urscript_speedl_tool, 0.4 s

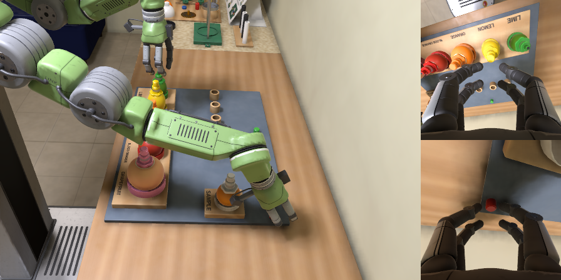R 220 708 563, 45 88 13, -28 0 96, 29, tips 19 -23 147, 18 22 147, -18 23 147, -18 -23 147. L -117 549 957, 8 100 -2, 24 0 97, 28, tips 18 22 147, 18 -22 146, -18 -22 146, -18 22 147. Base. Camera 1604, 4 65 76, 100 -6 0

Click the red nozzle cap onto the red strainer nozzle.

speedl(in_tool([0.000, 0.000, 0.000, 0.00, 0.00, 0.00]), a=5) # right
rq_move(224) # right
set_thumb([0.000, 0.020, 0.000]) # right
set_index([0.000, -0.021, -0.002]) # right
set_middle([0.000, -0.018, 0.000]) # right
set_ring([0.000, 0.019, 0.000]) # right
speedl(in_tool([0.000, 0.000, 0.000, 0.00, 0.00, 0.00]), a=5) # left
rq_move(199) # left
set_thumb([0.000, 0.000, 0.000]) # left
set_index([0.000, 0.000, 0.000]) # left
set_middle([0.000, 0.000, 0.000]) # left
set_ring([0.000, 0.000, 0.000]) # left
set_base([0.000, 0.000, 0.000])
